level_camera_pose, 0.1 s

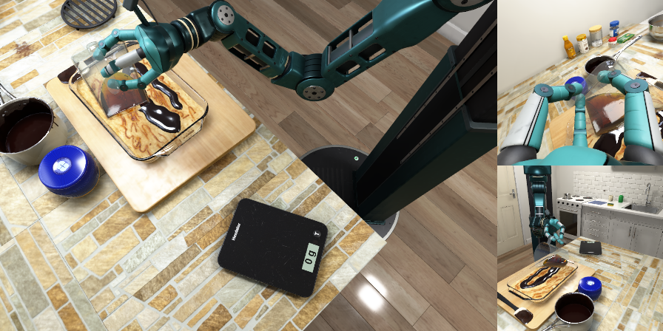R -280 490 418, -92 28 -28, 0 70 72, 28, tips 0 -4 146, 34 20 153, -20 12 154. Camera 751, -1 91 41, 100 1 0
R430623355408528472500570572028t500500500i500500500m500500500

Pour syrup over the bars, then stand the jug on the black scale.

R430622354408528472499569572014t500517488i492495498m515491493
